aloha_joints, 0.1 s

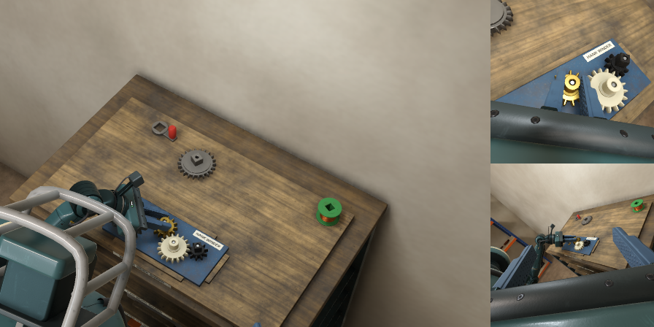R joints 7 53 30 134 -63 67 2, 351 -213 344, 43 89 -17, 80 -46 -40, 110. L joints -9 21 13 132 -137 75 -17, 428 258 61, 70 -34 -63, -43 -90 0, 21. Torso joints 451. Base. Camera -156 -598 1589, 43 45 -78, 77 -64 6
[-0.160, 0.368, 0.225, 2.299, -2.388, 1.307, -0.297, 0.19, 0.116, 0.920, 0.520, 2.334, -1.101, 1.166, 0.030, 1.00, 0.451, 0.000, 0.000, 0.000]

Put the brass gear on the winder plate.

[-0.158, 0.368, 0.224, 2.293, -2.389, 1.305, -0.300, 0.33, 0.117, 0.921, 0.517, 2.334, -1.101, 1.164, 0.031, 1.00, 0.451, 0.000, 0.000, 0.000]
